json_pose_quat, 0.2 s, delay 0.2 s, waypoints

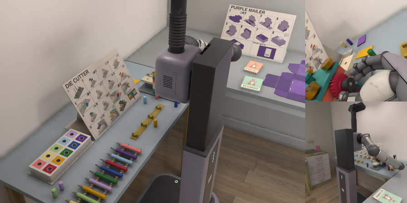R 220 -326 82, 0 100 -6, 98 -1 -21, 29, tips 13 19 104, 20 60 105, 5 60 105, -8 34 55. Base. Camera -410 1082 1007, 37 -72 -59, -89 -46 0
{"arm": {"position": [0.220, -0.326, 0.082], "rotation": [0.533, -0.567, -0.458, -0.429], "gripper": 0.029, "thumb": [0.013, 0.019, 0.104], "index": [0.020, 0.060, 0.105], "middle": [0.005, 0.060, 0.105], "ring": [-0.008, 0.034, 0.055]}, "base": [0.000, 0.000, 0.000]}

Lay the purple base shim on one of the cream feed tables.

{"arm": {"position": [0.220, -0.351, 0.087], "gripper": 0.028, "thumb": [0.013, 0.018, 0.104], "index": [0.020, 0.059, 0.105], "ring": [-0.008, 0.034, 0.054]}}
